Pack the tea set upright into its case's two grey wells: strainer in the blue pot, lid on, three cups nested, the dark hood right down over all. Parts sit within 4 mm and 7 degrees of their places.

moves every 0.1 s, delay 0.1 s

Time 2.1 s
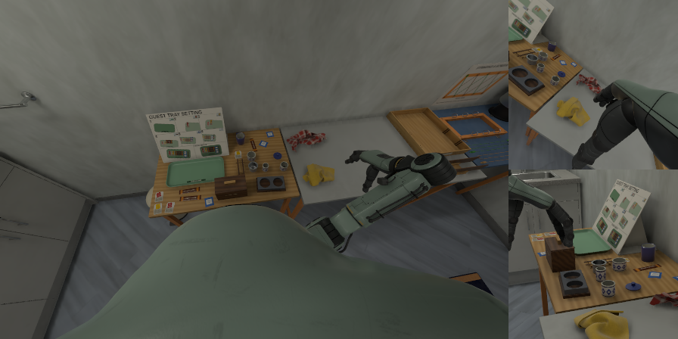C559 R610655336500600500481500598115t519487648i527625649m505626650r484626645e557644273

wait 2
Ri501500500m501500500r500488501
Ri502500500m502500500r500451492
Ri503500500m502500500r502430465
Rm502500500r503442438
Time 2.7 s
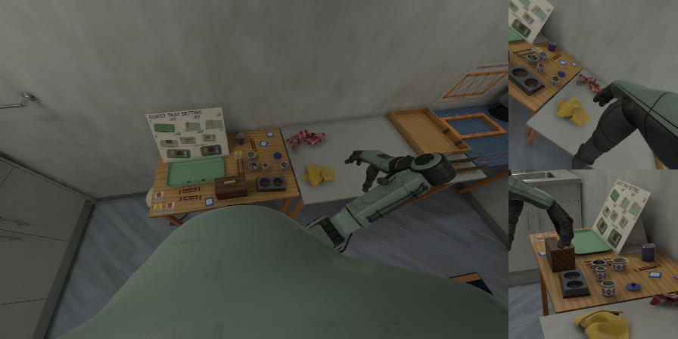C559 R610655336500600500481500598115t519487648i529625649m507626650r483590643e557644273

Rr503474446
Rr501495471
hold
hold
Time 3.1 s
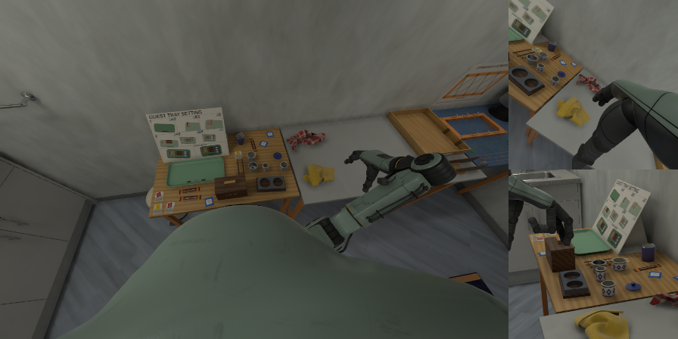C559 R610655336500600500481500598115t519487647i530625649m508626650r486548581e557644273

R500502500r500500499
R500509500e500509500
R500517500e500518500
R499523500e499523500
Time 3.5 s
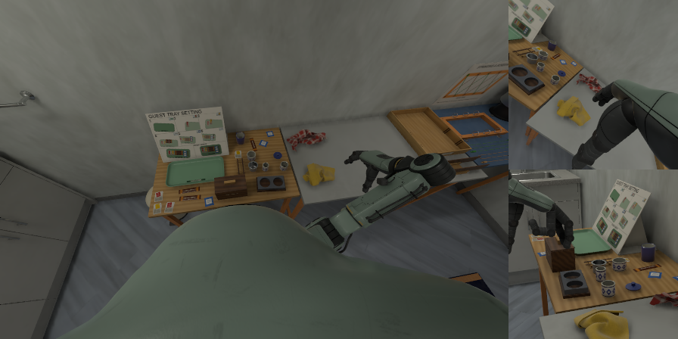C559 R610655336500600500481500598115t519487647i530625649m508626650r487548580e557642273

R500526500e498523499
R500525500e499522499
R500521500e500521500
R500519500e500521500
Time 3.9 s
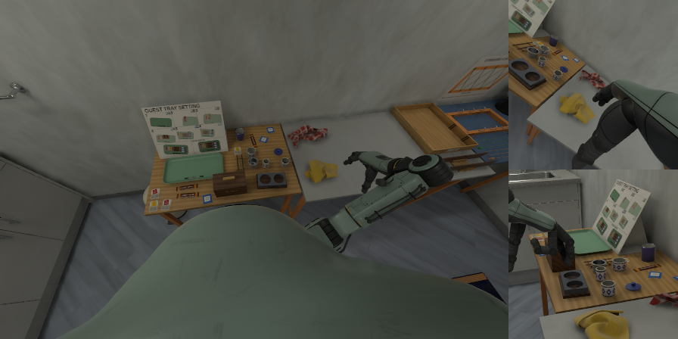C559 R610657336500600500481500598115t519487647i530625649m508626650r487548580e557643272

R500518500e501520500
R500512500e502517501
hold
R499500500
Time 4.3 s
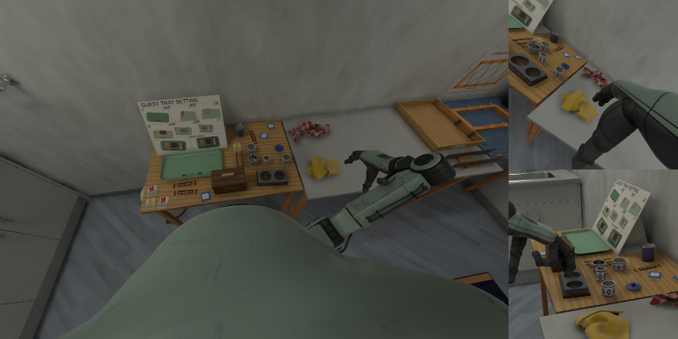C559 R610655336500600500481500598115t519487647i530625649m508626650r487548580e557643273

hold
hold
hold
R497493504500501500500t500502501i500495501m500498500
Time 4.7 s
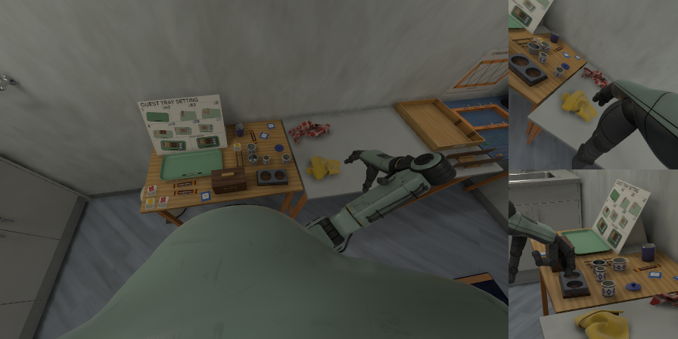C559 R610655336500600500481500598115t519487647i530625649m508626650r487548580e557644273

R492486510500503500500t500506501i500492501m500494500
R483485520500507500500t500509501i500490500m500491500
R474488529500510500500t500511501i500490500m500490500
R467493535500509500500t500509501i500490500m500490500
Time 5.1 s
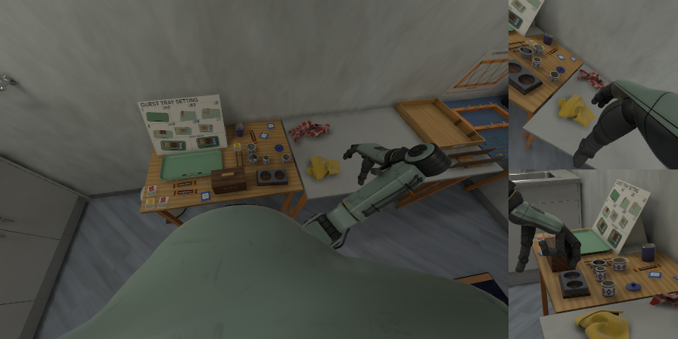C559 R605650343500600500489500599104t519493648i530614650m508618650r487548580e556643276

R463498537500507500500t500506500i500495500m500489500
R461503535500506500500t500503498i500496500m500490500
R460505534500504500500t500502498i500496500m500495500
R460506533501503500500m500497500
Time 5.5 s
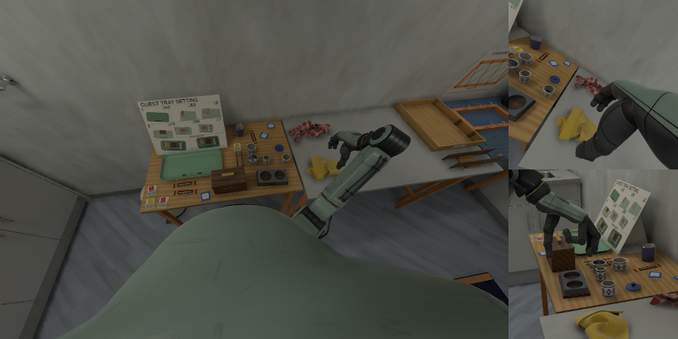C559 R588649358500600499499501600084t520502649i530606650m508605650r487548580e547646282

R459507533t500505500
R459508533501501500500t500505500
R459508532t500505501i500498500m500497500
R459509531500501500500t500501500i500499500m500499500
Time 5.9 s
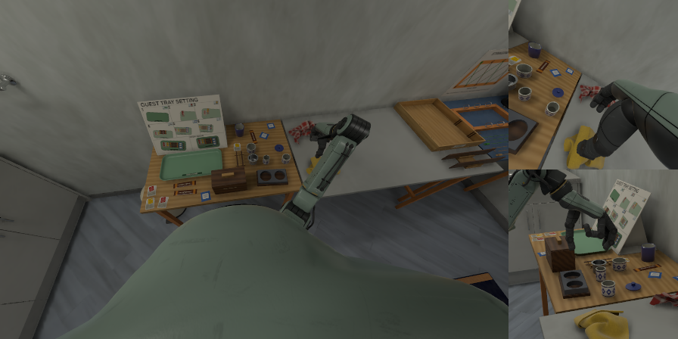C559 R570652373500600500502500600077t520507649i530604650m508603650r487548580e536648288

R459509531t500503500m500499500
R459509532t500507500i500498500m500497500r500500498
R459509532t499500500i501500500m500501500r500501500
R459509531501501500500t500498500r500500501
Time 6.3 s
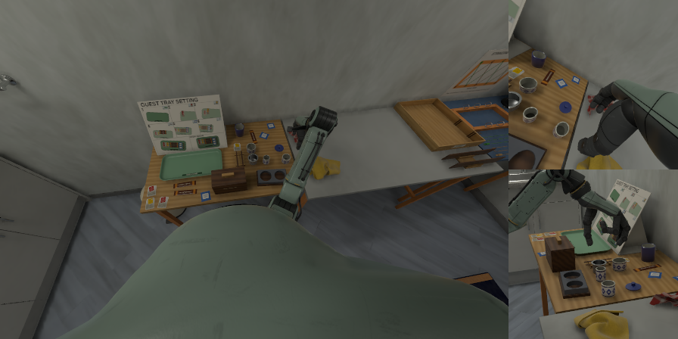C559 R552656387500600499503501600070t520512649i530602650m508601650r487548579e527649293

R459510531r500500501
R459510531i500501500
R459509531
R459509532501501500500
